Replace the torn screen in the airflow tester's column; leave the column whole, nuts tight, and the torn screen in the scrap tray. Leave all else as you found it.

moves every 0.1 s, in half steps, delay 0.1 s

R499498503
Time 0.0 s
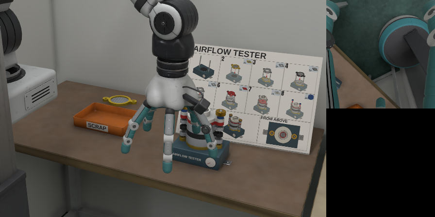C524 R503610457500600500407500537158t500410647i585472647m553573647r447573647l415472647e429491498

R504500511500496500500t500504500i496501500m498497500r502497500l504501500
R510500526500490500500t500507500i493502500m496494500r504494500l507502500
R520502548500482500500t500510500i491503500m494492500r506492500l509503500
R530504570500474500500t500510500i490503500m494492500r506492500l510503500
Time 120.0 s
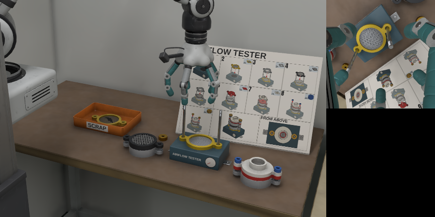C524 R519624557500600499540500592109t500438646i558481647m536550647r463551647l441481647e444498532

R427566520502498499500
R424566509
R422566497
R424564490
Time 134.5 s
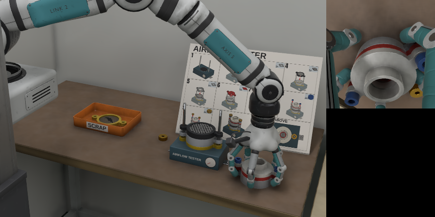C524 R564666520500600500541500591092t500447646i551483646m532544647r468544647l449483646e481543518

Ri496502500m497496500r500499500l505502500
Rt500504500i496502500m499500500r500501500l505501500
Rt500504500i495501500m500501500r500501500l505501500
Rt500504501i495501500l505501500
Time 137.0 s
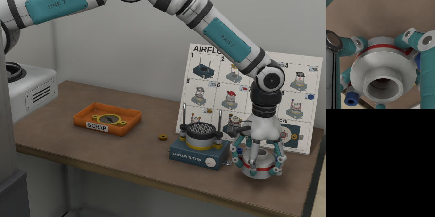C524 R564658520500600500541500591080t500459646i542486646m530541646r470542646l457486646e479538518

R497448499
R497428499
R498410501
R498400501
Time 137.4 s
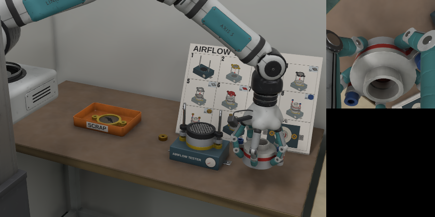C524 R564648520500600500541500591080t500459646i542486646m530541646r470542646l457486646e476532518

R491396505
R481400513
R465416528
R451436539
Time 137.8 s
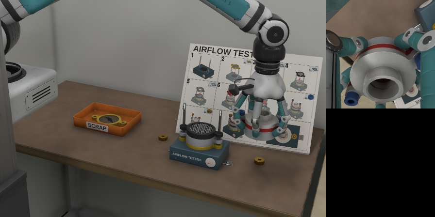C524 R562628521500600500541500591080t500459646i542486646m530541646r470542646l457486646e470521519

R436460551
R424478560500498500500
R420490566
R420496566
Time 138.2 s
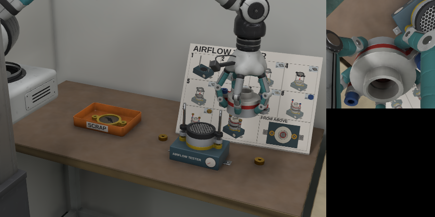C524 R550619532501600500541500591080t500459646i542486646m530541646r470542646l457486646e459509523

R423498562
R428498558
R441502547
R455510534
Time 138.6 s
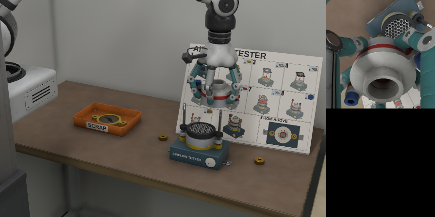C524 R534618546501600500540500591080t500459646i542486646m530541646r470542646l457486646e449501528

R473518519i481509494l520508494
R488520509
R496512501
hold
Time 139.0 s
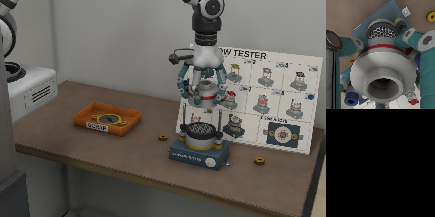C524 R527622551500600500540500591080t500459646i542486646m530541646r470542646l457486646e447500530

hold
R497506499
R497516499500498500500
R497522499
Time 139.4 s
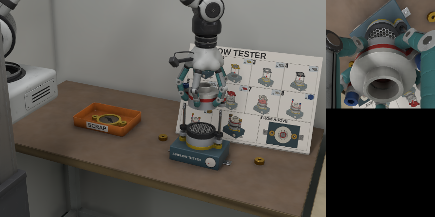C524 R527624551500600500540500592080t500459646i542486646m530541646r470542646l457486646e448500530

R499522498
R497524499
R497524499
R497522499
